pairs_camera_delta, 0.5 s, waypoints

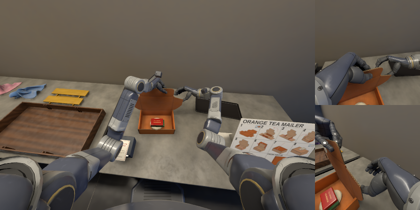R 145 -54 743, -72 53 45, -40 -85 34, 47, tips 15 16 124, 21 77 126, 4 78 125, -13 79 122, -28 81 109. L 48 -87 639, 64 46 61, -1 80 -60, 0, tips 15 -38 126, 21 -53 126, 4 -53 126, -13 -52 122, -28 -54 109. Base. Head 0 52. Camera 1525, 0 -62 -78

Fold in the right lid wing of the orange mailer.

R: position x=+0 y=+1 z=+0 grip=-1 thumb thumb_x=+0 thumb_y=+1 thumb_z=+0 index index_x=+0 index_y=+0 index_z=+0 middle middle_x=+0 middle_y=+0 middle_z=+0 ring ring_x=+0 ring_y=+0 ring_z=+0 little little_x=+0 little_y=+0 little_z=+0 | L: position x=+0 y=+2 z=+3 grip=-1 thumb thumb_x=+5 thumb_y=-39 thumb_z=-22 index index_x=-2 index_y=+20 index_z=-11 middle middle_x=+0 middle_y=+9 middle_z=-6 ring ring_x=+1 ring_y=+7 ring_z=-3 little little_x=+1 little_y=+4 little_z=-1 | base forward=+0 left=+0 turn_left=+0.0
